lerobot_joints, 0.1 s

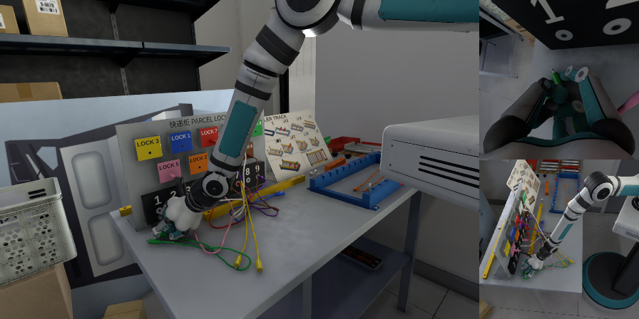R joints -48 68 85 -19 -22 -169, 534 579 13, 40 63 -67, -36 -57 -74, 24, tips 0 16 123, 16 -5 147, -15 -21 76, 12 -15 98, -16 -5 146. Torso joints 765. Base. Camera -130 504 386, 94 -23 -27, -26 -96 -7
{"j1.pos": -48.3, "j2.pos": 68.4, "j3.pos": 84.7, "j4.pos": -18.7, "j5.pos": -21.9, "j6.pos": -168.9, "grip.pos": 15, "thumb_x.pos": 0.0, "thumb_y.pos": 16.0, "thumb_z.pos": 123.0, "index_x.pos": 15.6, "index_y.pos": -4.6, "index_z.pos": 146.6, "middle_x.pos": -15.0, "middle_y.pos": -20.7, "middle_z.pos": 75.6, "ring_x.pos": 11.9, "ring_y.pos": -14.8, "ring_z.pos": 97.7, "little_x.pos": -15.8, "little_y.pos": -4.5, "little_z.pos": 146.1, "t1.pos": 765.1, "forward.pos": 0.0, "left.pos": 0.0, "turn_left.pos": 0.0}

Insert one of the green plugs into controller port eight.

{"j1.pos": -48.4, "j2.pos": 68.9, "j3.pos": 84.2, "j4.pos": -18.5, "j5.pos": -22.0, "j6.pos": -169.1, "grip.pos": 20, "thumb_x.pos": 0.0, "thumb_y.pos": 28.2, "thumb_z.pos": 102.2, "index_x.pos": 16.0, "index_y.pos": -4.6, "index_z.pos": 146.6, "middle_x.pos": -12.8, "middle_y.pos": -18.2, "middle_z.pos": 91.4, "ring_x.pos": 12.0, "ring_y.pos": -16.9, "ring_z.pos": 92.8, "little_x.pos": -15.7, "little_y.pos": -4.5, "little_z.pos": 146.1, "t1.pos": 765.0, "forward.pos": 0.0, "left.pos": 0.0, "turn_left.pos": 0.0}
